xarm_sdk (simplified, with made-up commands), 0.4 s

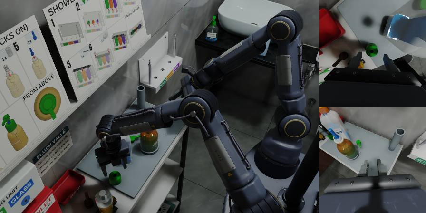R 519 -168 151, 59 40 -70, 57 -82 0, 24. L 569 194 87, 0 0 -100, -57 -82 0, 65. Base. Camera 100 729 1098, 34 -63 -70, -88 -48 1
right.set_servo_cartesian([519.4, -167.5, 150.6, 179.8, -45.2, 34.8])
right.set_gripper_position(189)
left.set_servo_cartesian([569.2, 193.9, 86.7, 180.0, 0.2, -34.9])
left.set_gripper_position(503)
base.move(0.0, 0.0, 0.0)

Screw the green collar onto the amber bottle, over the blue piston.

right.set_servo_cartesian([519.5, -167.6, 150.6, 179.8, -45.2, 34.8])
left.set_servo_cartesian([571.7, 195.4, 59.4, 180.0, -0.4, -34.9])
base.move(0.1, 0.1, 0.0)
